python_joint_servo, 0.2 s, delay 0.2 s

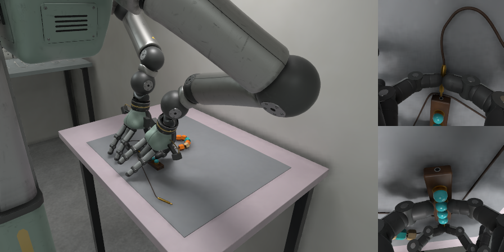R joints 45 43 -94 119 -47 -30 -35, 269 -40 14, -7 42 -91, -100 -1 7, 14, tips 0 -17 128, 23 100 131, 0 14 130, -23 102 129. L joints 74 13 -123 111 -61 -17 6, 266 59 8, -18 3 -98, 98 1 -18, 0, tips 0 11 130, 23 -79 145, 0 -6 132, -23 -80 144. Torso joints 890. Base. Camera -137 -668 487, 60 67 -43, 75 -66 2
right.servo_j([0.784, 0.748, -1.641, 2.083, -0.827, -0.530, -0.618])
right.gripper.move(0.014)
right.move_thumb(0.000, -0.017, 0.128)
right.move_index(0.023, 0.100, 0.131)
right.move_middle(0.000, 0.014, 0.130)
right.move_ring(-0.023, 0.102, 0.129)
left.servo_j([1.299, 0.228, -2.142, 1.945, -1.071, -0.293, 0.108])
left.gripper.move(0.000)
left.move_thumb(0.000, 0.011, 0.130)
left.move_index(0.023, -0.079, 0.145)
left.move_middle(0.000, -0.006, 0.132)
left.move_ring(-0.023, -0.080, 0.144)
torso.move(0.890)
base.move(0.000, 0.000, 0.000)

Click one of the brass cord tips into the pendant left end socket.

right.servo_j([0.782, 0.748, -1.642, 2.074, -0.825, -0.522, -0.625])
right.gripper.move(0.000)
right.move_thumb(0.000, -0.007, 0.122)
right.move_index(0.023, 0.098, 0.134)
right.move_middle(0.000, -0.005, 0.118)
right.move_ring(-0.023, 0.097, 0.134)
left.servo_j([1.298, 0.221, -2.141, 1.937, -1.076, -0.289, 0.112])
left.move_thumb(0.000, -0.013, 0.108)
left.move_index(0.023, -0.078, 0.145)
left.move_middle(0.000, 0.029, 0.092)
left.move_ring(-0.023, -0.079, 0.145)
